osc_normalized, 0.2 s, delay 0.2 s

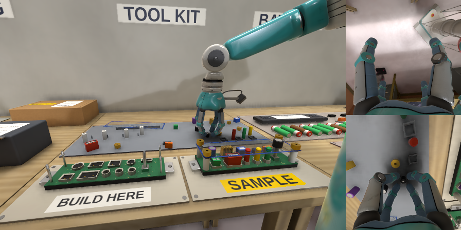R 358 -450 875, 1 0 -100, 9 100 0, 25, tips 0 -20 123, 19 0 123, 0 19 123, -19 0 123. L 311 398 1148, 0 0 -100, 0 -100 0, 126, tips 0 73 123, 73 0 123, 0 -73 123, -73 0 123. Base. Head -46 17. Camera 142 -67 1058, 67 -69 -29, -72 -70 0

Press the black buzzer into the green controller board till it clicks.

[-0.003, 0.002, -0.008, 0.000, 0.000, 0.000, 0.61, 0.000, 0.000, 0.000, 0.000, 0.000, 0.000, 0.000, 0.000, 0.000, 0.000, 0.000, 0.000, 0.000, 0.000, 0.000, 0.000, 0.000, 0.000, -1.00, 0.000, 0.000, 0.000, 0.000, 0.000, 0.000, 0.000, 0.000, 0.000, 0.000, 0.000, 0.000, 0.000, 0.000, 0.000, 0.000, 0.000]
